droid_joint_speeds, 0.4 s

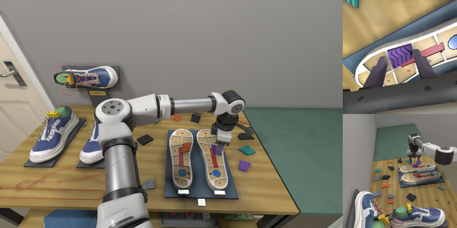R joints -2 99 91 105 81 86 26, 551 -384 861, 0 0 -100, -78 63 0, 51. Torso joints 564. Base. Camera 249 -35 1367, 72 -32 -62, -40 -91 0

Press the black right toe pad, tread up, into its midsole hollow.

[0.46, 0.01, 0.03, -0.61, -0.04, 0.06, -0.06, 0.53, 0.000, 0.000, 0.000, 0.000]
